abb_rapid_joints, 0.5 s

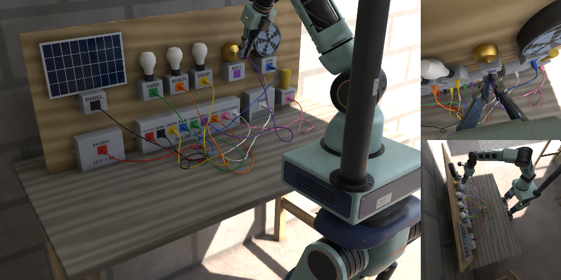R joints -26 33 -60 96 56 48 -54, 635 -145 309, 50 0 -87, -2 -100 -1, 11. Torso joints 405. Base. Camera -566 803 684, 75 -50 -43, -56 -83 -3
MoveAbsJ [-25.9,33.0,-59.8,96.4,56.2,48.3,-54.2], vmax, fine, tool0;
g_MoveTo 10.8;
Set_torso [405.3];
Set_base [0.0,0.0,0.0];

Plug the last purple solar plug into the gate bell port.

g_MoveTo 0.0;
Set_base [0.1,0.0,0.0];
